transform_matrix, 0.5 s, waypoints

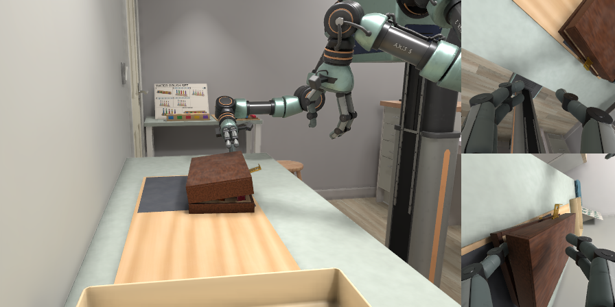R 518 -46 91, 1 84 -55, 20 54 82, 88, tips 0 -53 145, 12 52 147, -12 52 146. L 363 282 226, 0 -26 -97, 50 -84 23, 50, tips 0 37 146, 12 -30 147, -12 -30 147. Base. Camera 725 1083 348, -17 -96 -21, -99 17 0
right matrix: -0.981 0.196 0.010 0.518 0.116 0.537 0.835 -0.046 0.158 0.820 -0.550 0.091; gripper: 0.088; thumb: 0.000 -0.053 0.145; index: 0.012 0.052 0.147; middle: -0.012 0.052 0.146
left matrix: 0.866 0.500 -0.001 0.363 0.482 -0.836 -0.261 0.282 -0.132 0.225 -0.965 0.226; gripper: 0.050; thumb: 0.000 0.037 0.146; index: 0.012 -0.030 0.147; middle: -0.012 -0.030 0.147
base: 0.000 0.000 0.000

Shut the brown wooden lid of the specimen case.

right matrix: -0.982 0.190 0.014 0.516 0.116 0.541 0.833 -0.061 0.151 0.819 -0.553 0.084; thumb: 0.000 -0.052 0.146
left matrix: 0.866 0.500 -0.001 0.363 0.483 -0.837 -0.259 0.282 -0.130 0.224 -0.966 0.226; gripper: 0.030; thumb: 0.000 0.027 0.146; index: 0.012 -0.020 0.147; middle: -0.012 -0.019 0.147
